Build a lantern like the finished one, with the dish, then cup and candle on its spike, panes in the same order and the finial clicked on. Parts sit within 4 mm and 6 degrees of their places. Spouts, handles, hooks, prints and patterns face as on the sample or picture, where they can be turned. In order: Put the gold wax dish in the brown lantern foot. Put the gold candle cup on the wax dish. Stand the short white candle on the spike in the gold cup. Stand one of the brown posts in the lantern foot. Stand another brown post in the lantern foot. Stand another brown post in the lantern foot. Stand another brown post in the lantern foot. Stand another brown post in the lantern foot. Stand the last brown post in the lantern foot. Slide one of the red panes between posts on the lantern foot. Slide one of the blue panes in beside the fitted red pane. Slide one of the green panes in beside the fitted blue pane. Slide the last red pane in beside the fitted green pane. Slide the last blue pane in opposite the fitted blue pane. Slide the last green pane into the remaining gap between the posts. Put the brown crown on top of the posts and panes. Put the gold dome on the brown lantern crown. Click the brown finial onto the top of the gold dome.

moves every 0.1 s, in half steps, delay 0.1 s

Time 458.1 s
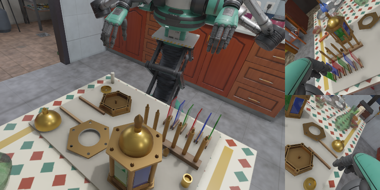C537 R480568438501600500457500410096t515488623i521606624m504606625r487607622l472604602e443553523 L574554413500600501544499590096t515512623i521394624m504394625r488393622l472396602e656551451

hold
B502501500
B508503501
B517507503
B525510504
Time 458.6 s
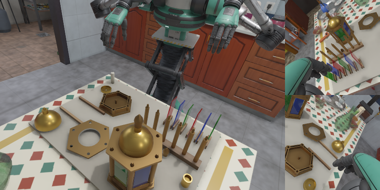C537 R480568435500600499457500410096t515488623i521606624m504606625r487607622l472604602e443553520 L574554411500600500544500590096t515512623i521394624m504394625r488393622l472396602e656550448

B531513505
B536514505
B538516505
B538516505
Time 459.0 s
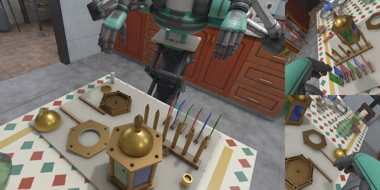C537 R480568420500600500458500409096t515488623i521606624m504606625r487607622l472604602e442553507 L575554397500600501543499590096t515512623i521394624m504394625r488393622l472396602e656551438

B536515506
R502498501 B533513505
B528511504
B521508503
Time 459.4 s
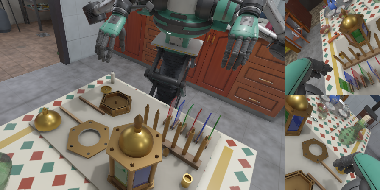C537 R481568403501600500459500409096t515488623i521606624m504606625r487607622l472604602e442553489 L576555381500600501542499591096t515512623i521394624m504394625r488393622l472396602e656551424

B512505502
hold
hold
hold
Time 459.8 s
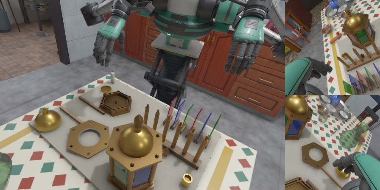C537 R482568398501600500460500408096t515488623i521606624m504606625r487607622l472604602e442553482 L576554377500600501541499591096t515512623i521394624m504394625r488393622l472396602e656551418

hold
hold
hold
hold
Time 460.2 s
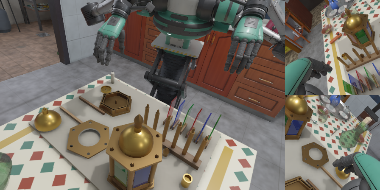C537 R481568398501600500460500408096t515488623i521606624m504606625r487607622l472604602e442553483 L576554377500600501541499591096t515512623i521394624m504394625r488393622l472396602e657551418

hold
hold
hold
hold
hold
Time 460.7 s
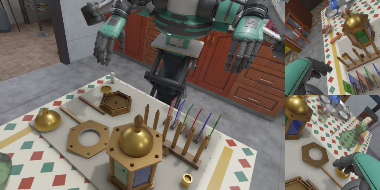C537 R481568398501600500460500408096t515488623i521606624m504606625r487607622l472604602e442553483 L576554377500600501541499591096t515512623i521394624m504394625r488393622l472396602e657551418

Li501500500r500516501l500505502
Li502500500m501500500r500544493l502529507
Li502500500m502500500r502561465l506557491
Lr503546448l507557463
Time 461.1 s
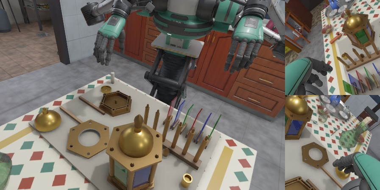C537 R481568398501600500460500408096t515488623i521606624m504606625r487607622l472604602e442553483 L576554377500600501541499591096t515512623i522395624m505394625r487427619l473416608e657551418

Lr502518458l504532453
Lr501503482l501506468
Lr500500497l500499489
Rt500501501i500499501m500498500r500498500l500499501 Lt500499500i500505501m500502500r500500496l501499497
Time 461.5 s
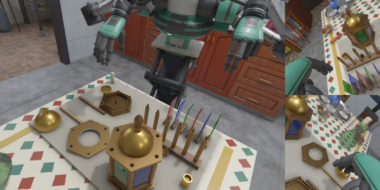C537 R481568398501600500460500408096t515488623i521606624m504606625r487607622l472604602e442553483 L576554377500600501541499591096t515512623i523394624m506394625r490460570l478461562e657551418

R493494505498498499500t500507501i500493501m500493500r500493500l500495503 L495498503t500493501i500510501m500507500r500500496
R487488513497494497500t500511501i500488501m500488500r500488500l500492504 L488496506500502500500t500489501i501513501m500512500l500500499
R465490531495488493500t500515501i500486501m500488500r500488500l501492504 L465510515498508499500t500492501i501505500m500512500
R438496551496480489500t500513500i500488500m500488500r500488500l501492504 L439528525498512499500t500495500i500504500m500505500
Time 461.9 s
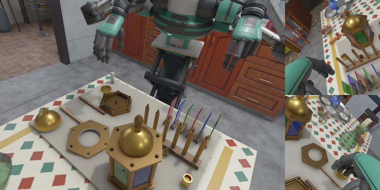C537 R479567401503600498464499407079t515500624i521593626m504595625r488595622l472597606e439553488 L573555378500600500543499590081t515502624i524407626m506405625r490460566l479461560e654552416

R417500567493472487500t500512500i500489500m500488500r500488500l500492503 L417544533497516497500t500498500i499500500
R408498575490468484500t500513500i500490500m500488500r500488500l500491502 L407550538497518497500t500486501i499507500m500505500r500500498l500500499
R407498579490468484500t500513500i500489500m500488500r500488500l500488501 L404554538497518497500t500497500i500501500m500502500r500500499l501500500
R407496579491468482500t500511500i500488500m500488500r500488500l500488500 L404554538498518499500t500488500i500505500m500506500r500500499l500500499
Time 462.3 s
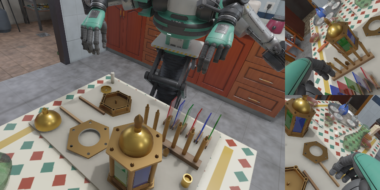C537 R464567413512599494481497402053t515514624i521581626m504581625r488581622l473586609e434548511 L557563385502600499553500585070t515494625i523411626m506409625r490460565l478461559e645557411

R412494573490470484500t500508500i500494500m500493500r500495500l500489500 L406554537498518499500t500504499i501498500m500499500r500500501l500500501
R420494564490474487500t500502500i500495500m500495500r500495500l500496500 L404554538498518499500
R439500546493482489500t500502500i500497500m500497500r500497500l500496500 L404554538496518499500
R463508527496488492500t500505499i500495499r500497500 L404556538496518499500
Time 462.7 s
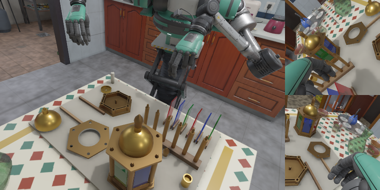C537 R446566428524597491501491400034t515522624i521570626m504571625r488571622l472574609e438521540 L535576394504600496564500577072t515496624i524410626m506409625r490460566l478461560e625567406

R486508511498494496500t500501500i500499500l500500499 L403556537498518499500
Rt500501500m500499500l500499500 L403554537498518499500
Rt500499500 L404552538498518499500
R502500501 L404554538497518500500
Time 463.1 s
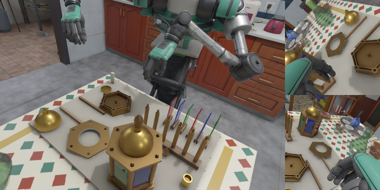C537 R444567429526596491504490401030t515524624i521569626m504569625r488570622l472572609e438520541 L515587402505600494574500568073t515497624i524409626m506409625r490460566l478461560e609572407

L404554536497518500500e430512510
L404556536498518499500e429508512
L404554536498518499500
L404554538497518500500
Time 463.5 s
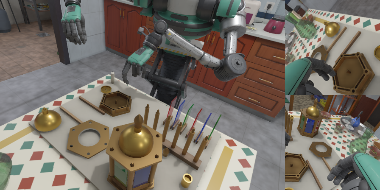C537 R444567429526596491504490401030t515524624i521569626m504569625r488570622l472572609e438520541 L495599410506599492582500557073t515497624i524409626m506409625r490460566l478461560e594574409

L404554538497518500500
L404554538498516499500
L407554535498516499500
L413550535497516500500e433486525
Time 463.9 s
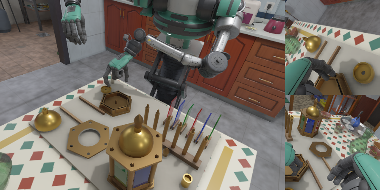C537 R444567429526596491504490401030t515524624i521569626m504569625r488570622l472572609e438520541 L476610418507599489588499547073t515497624i524409626m506409625r490460566l478461560e578575416

L436540525499512502500e451476509
L464528512499506502500e471474497
L487518503502502501500e489484494
hold
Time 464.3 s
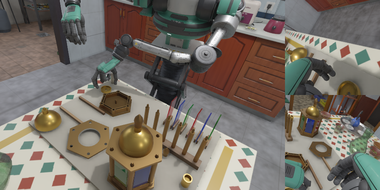C537 R444567429526596491504490401030t515524624i521569626m504569625r488570622l472572609e438520541 L467616421506599487591500541073t515497624i524409626m506409625r490460566l478461560e570570417

hold
L500500500
Lt500496500i500501500m500502500
L498508506500502500500t500493500i500504500m500505500e498494496
L497518510e495488493
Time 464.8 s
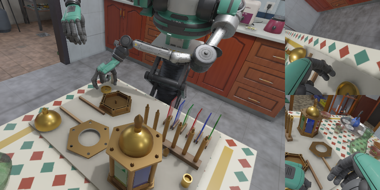C537 R444567429526596491504490401030t515524624i521569626m504569625r488570622l472572609e438520541 L467616421506599487591500541072t515496624i524409626m506409625r490460566l478461560e570570417

L497526510t500494500i500504500m500505500e495492496
L498528506t500495500i500504500m500505500e499502502
L500520503t500496500i500504500m501505500e502506504
L502508501t500496500i500504500m501505500
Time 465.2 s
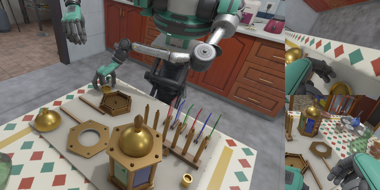C537 R444567429526596491504490401030t515524624i521569626m504569625r488570622l472572609e438520541 L466621423506599487591500540059t515489624i524415626m506416625r490460566l478461560e569569416

Lt500496500i500504500m500505500
Lt500496500i500505500m500505500
Lt500501500i500505500m500502500
Li500505500m500500499
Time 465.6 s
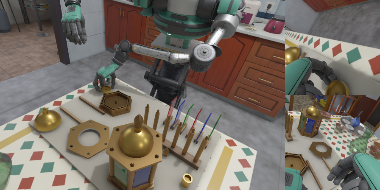C537 R444567429526596491504490401030t515524624i521569626m504569625r488570622l472572609e438520541 L466622423506599487591500540050t515485624i524420626m506421626r490460566l478461560e569570417

Li500501500m500501500
Lt500494500i500501500m500503500r500500499l501500499
Lt501489499i499503499m500505499r500500497l501500497
L500490500t501487499i499505499m500506499
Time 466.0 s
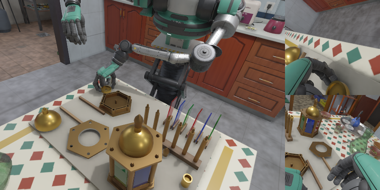C537 R444567429526596491504490401030t515524624i521569626m504569625r488570622l472572609e438520541 L466622423506599487591500540049t515486624i524422626m506422625r490460566l479461560e569570417

L500476500r500500497l501500497e499484489
L503452493500502500500t500488499i500506500m500506499r500500497l501500497e501462473
L511432483r500500497e508454465
L526432459500504500500i499506499r500500497l500500498
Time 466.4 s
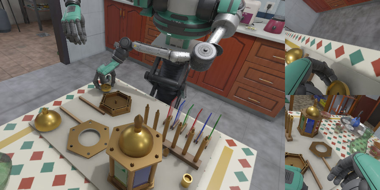C537 R444567429526596491504490401030t515524624i521569626m504569625r488570622l472572609e438520541 L467616422506599487592500540047t515484624i524423626m506423625r490460561l479461555e570564412

L541450433500506500500r500500497l500500498
L555470410500508500500
L558484403500508500500r500499498l500499498
L552502416500506500500
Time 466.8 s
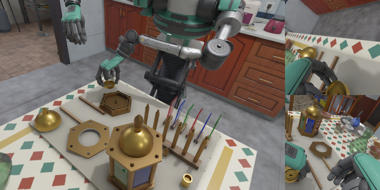C537 R444567429526596491504490401030t515524624i521569626m504569625r488570622l472572609e438520541 L474607410505599487593500536047t515485625i524423625m506423625r491460559l479461553e578561406

L538520438500504500500
L522532464500504500500r499499499l500499499
L508534483
L503522497
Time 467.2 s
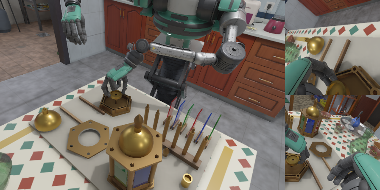C537 R444567429526596491504490401030t515524624i521569626m504569625r488570622l472572609e438520541 L482610397504599487594500533047t515485625i524423625m506423625r490459557l479460552e588561402

L500510500r500498499l500499499
hold
hold
L498502506498500496500
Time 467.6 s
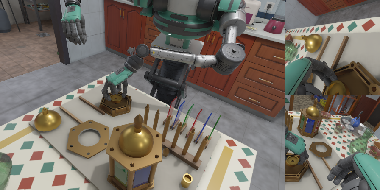C537 R444567429526596491504490401030t515524624i521569626m504569625r488570622l472572609e438520541 L482614396504599487595500533047t515485625i524423625m506423625r490457556l478458551e589562403

L497506510497500495500
L497510510497500495500
L498512506
L500516503
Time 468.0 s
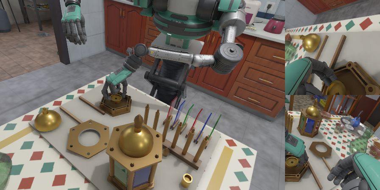C537 R444567429526596491504490401030t515524624i521569626m504569625r488570622l472572609e438520541 L482615397508599485595498533047t515485625i524423625m506423625r490457556l478458551e587563404

L500520500
L500522500
L500518500
L502510501
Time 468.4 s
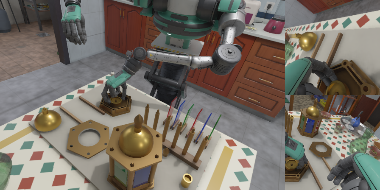C537 R444567429526596491504490401030t515524624i521569626m504569625r488570622l472572609e438520541 L482619397508599485595498533047t515485625i524423625m506423625r490457556l478458551e586564404

hold
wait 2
L500500500t501494499i500503500m500503499
Lt499500500i500501500m500501500
Lt500501500i500499500m500499500
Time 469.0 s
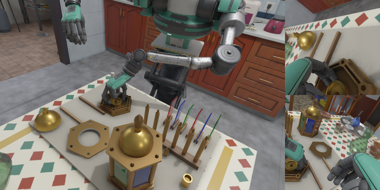C537 R444567429526596491504490401030t515524624i521569626m504569625r488570622l472572609e438520541 L482620398508599485595498533047t515485624i524423625m506423625r490457556l478458551e587565405

Lt500501500i500498500m500498500
Lt500502500i500497500m500497500
hold
L500492500i500497500
L500480500
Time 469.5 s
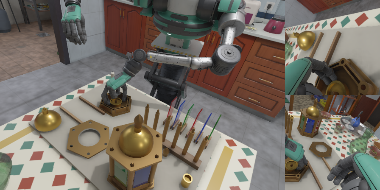C537 R444567429526596491504490401030t515524624i521569626m504569625r488570622l472572609e438520541 L482620398507599485595498532053t515488625i524421625m506420625r490457556l478458551e587565405

L500458500i500499500r500501502l500501501
L501436498t500499500r500503503l501502505
L504414495r500502506l500501504
L508400493501498498500r500501504l501502504
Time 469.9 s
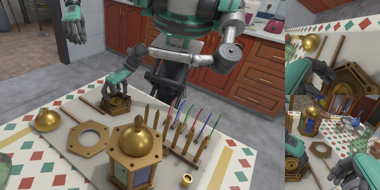C537 R444567429526596491504490401030t515524624i521569626m504569625r488570622l472572609e438520541 L482610397507599485595498533054t514488625i524419625m506419625r490459559l478460554e587561403

L515392481500496500500r500500503l501501504
L524394468502496501500r500500502l501501504e517452475
L537404451502494501500r500500502e530454476
L549420437503492503500r500500502e542462480
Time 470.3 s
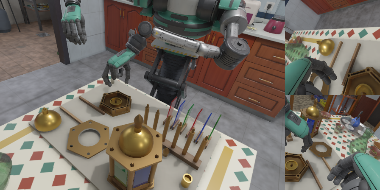C537 R444567429526596491504490401030t515524624i521569626m504569625r488570622l472572609e438520541 L485592394507599485594498535053t515487625i524419625m506419625r490460563l479461558e589554399

L559440424503490503500r500500502
R500500500 L565460416503488503500r500500502
L567478410503486503500
L568492406505486504500
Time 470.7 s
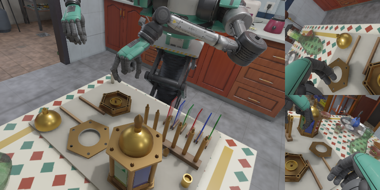C537 R444567429526596491504490401030t515524624i521569626m504569625r488570622l472572609e438520541 L498578377506599488591499542053t515487625i524419625m506419625r490460566l479461559e602548396

L570502407505488504500
L570508407505488504500
L570510407503486503500
L570510407503486503500e537494502
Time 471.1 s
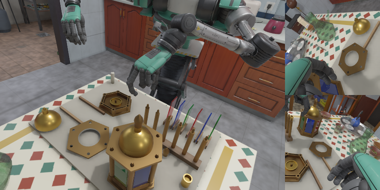C537 R444567429526596491504490401030t515524624i521569626m504569625r488570622l472572609e438520541 L512579357505600492586500550053t515487625i524419625m506419625r490460566l479461559e612549396

L570508407503486503500e533492501
L570508407505488504500e524492502
L570510407505488504500
L569514409502486504500
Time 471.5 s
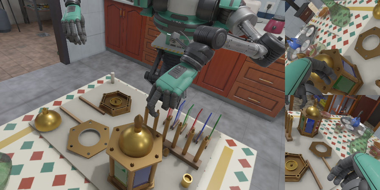C537 R444567429526596491504490401030t515524624i521569626m504569625r488570622l472572609e438520541 L524581341504600495582500557053t515487625i524419625m506419625r490460566l479461559e616547396

L566528412502486504500
L562542414503488503500
L555562426503488503500
L543582440502490501500
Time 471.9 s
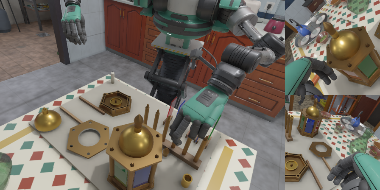C537 R444567429526596491504490401030t515524624i521569626m504569625r488570622l472572609e438520541 L539588320501600499576500565053t515487625i524419625m506419625r490460566l479461559e615548396

L530594457500492503500
L519596474500494503500
L509582486
L501558496500498500500
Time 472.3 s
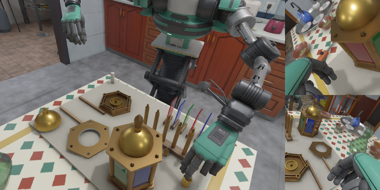C537 R444567429526596491504490401030t515524624i521569626m504569625r488570622l472572609e438520541 L545604313500600500573500569053t515487625i524419625m506419625r490460566l479461559e612553397

L500530500
L499512502
L500502500
hold
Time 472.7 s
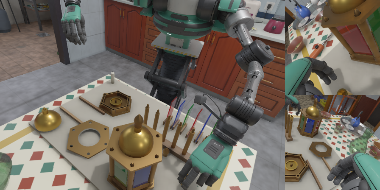C537 R444567429526596491504490401030t515524624i521569626m504569625r488570622l472572609e438520541 L545613312500600501572500569053t515487625i524419625m506419625r490460566l479461559e609556398

hold
L497512503t500495500i500505500m500505500
L495528506498500499500
L495538506t500495500i500505500m500505500
L499534502t500495500i500505500m500505500
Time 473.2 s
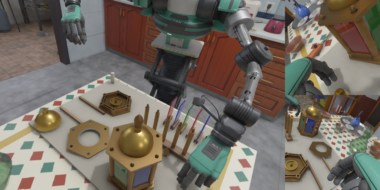C537 R444567429526596491504490401030t515524624i521569626m504569625r488570622l472572609e438520541 L545615313500600500572500569046t515484625i524423625m506423625r490460566l479461559e609557398

L500522500i500505500m500505500
Lt500496500i500505500m500505500
Lt500495500i500505500m500505500
Lt500495500i500505500m500505500
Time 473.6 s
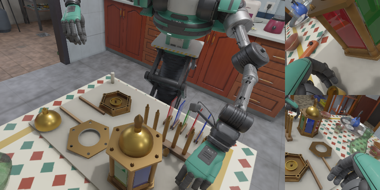C537 R444567429526596491504490401030t515524624i521569626m504569625r488570622l472572609e438520541 L544620313500600500572500569034t515479625i524430625m506430625r490460566l479461559e607558399

Lt500495500i500505500m500505500
Lt500495500i500505500m500505500
Lt500495500i500505500m500505500
Lt500499500i500505500m500501500
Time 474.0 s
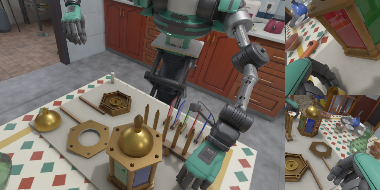C537 R444567429526596491504490401030t515524624i521569626m504569625r488570622l472572609e438520541 L544620313500600500572500569023t515473625i524436625m506435626r490460566l479461559e607558399

Lt500497499i500501500m500502499
Lt501490497i499502499m500504498r500500499
L500498500t501485496i499504498m500507497r500500497l500500497
L500484500i499506498l501500497e511490496
